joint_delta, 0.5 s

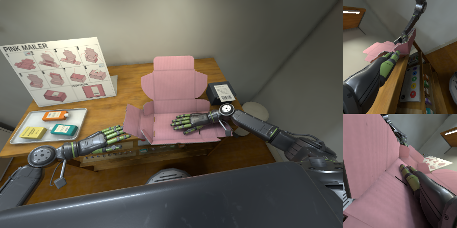R joints 19 51 -46 93 120 -55 -91, 354 -141 744, 0 46 -89, 1 89 46, 29, tips 54 104 75, 27 144 96, 2 153 102, -18 146 97, -40 123 85. L joints -28 50 8 120 105 -55 -73, 296 214 813, 17 -41 -90, -31 84 -44, 29, tips 56 -104 75, 30 -143 97, 4 -152 103, -18 -145 97, -39 -121 88. Torso joints 397. Base. Head -9 57. Camera 87 -9 1352, 54 -8 -84, -15 -99 0

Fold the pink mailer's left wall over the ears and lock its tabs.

R497496495494491502491498t502499501i500499502m504496504r502500499l499500500 L831536285464472357607501t500500499i496500500m501498498l500498497 B500500500 E500500
